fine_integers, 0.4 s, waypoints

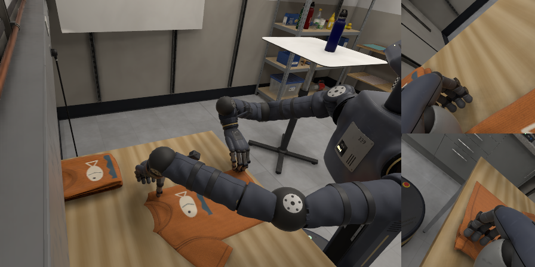R 430 -106 31, -4 7 -100, -46 88 8, 50, tips 15 14 124, 21 79 125, 4 80 125, -12 80 121, -28 82 109. L 720 46 29, 0 0 -100, -47 88 0, 50, tips 15 -14 124, 21 -80 125, 4 -79 125, -13 -79 122, -27 -82 109. Base. Camera 628 625 637, -5 -83 -55, -99 -1 11
43008,-10594,3080,7416,-30260,-1165,5021,1503,1423,12433,2071,7912,12506,415,7976,12535,-1241,7960,12134,-2782,8159,10934,71972,4592,2881,7561,-30492,-40,5019,1501,-1410,12432,2072,-7959,12506,420,-7898,12525,-1255,-7944,12170,-2740,-8208,10895,0,0,0

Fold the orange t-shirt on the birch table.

42397,-9275,7843,7426,-30374,-702,5085,1482,1344,12454,2075,7918,12503,441,7941,12523,-1262,7941,12130,-2745,8169,10874,71349,5896,7803,7570,-30497,-33,5014,1521,-1336,12438,2074,-7977,12531,431,-7963,12530,-1251,-7951,12166,-2734,-8227,10892,-4,0,-3
